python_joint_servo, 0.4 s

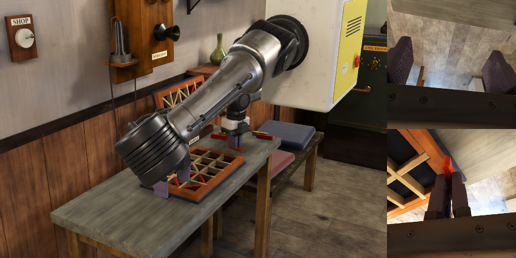R joints 33 47 -74 125 44 -88 94, 314 -182 70, 0 0 -100, -36 -93 0, 7. L joints 20 72 -58 140 51 -82 66, 260 299 139, 0 -1 -100, 1 -100 1, 94. Torso joints 347. Camera -315 1119 668, 49 -80 -35, -85 -53 -1
right.servo_j([0.579, 0.817, -1.298, 2.175, 0.761, -1.531, 1.646])
right.gripper.move(0.007)
left.servo_j([0.350, 1.249, -1.007, 2.445, 0.893, -1.426, 1.143])
left.gripper.move(0.094)
torso.move(0.347)

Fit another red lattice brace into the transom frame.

right.servo_j([0.673, 0.567, -1.238, 1.917, 0.814, -1.613, 1.815])
right.gripper.move(0.000)
left.servo_j([0.352, 1.252, -1.006, 2.447, 0.897, -1.427, 1.143])
torso.move(0.346)
